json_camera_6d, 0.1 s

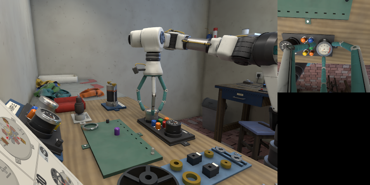R 56 73 706, 0 98 20, 0 -20 98, 66, tips 0 -39 199, 35 20 199, -34 20 199. Camera 1126, 1 -98 -20
{"arm": {"position": [0.056, 0.073, 0.706], "rotation": [-1.000, -0.005, 0.000, 0.001, -0.198, 0.980], "gripper": 0.066, "thumb": [0.000, -0.039, 0.199], "index": [0.035, 0.020, 0.199], "middle": [-0.034, 0.020, 0.199]}}

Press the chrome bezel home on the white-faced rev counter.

{"arm": {"position": [0.056, 0.063, 0.705], "rotation": [-1.000, -0.005, 0.000, 0.001, -0.198, 0.980], "gripper": 0.066, "thumb": [0.000, -0.039, 0.199], "index": [0.034, 0.020, 0.199], "middle": [-0.034, 0.020, 0.199]}}
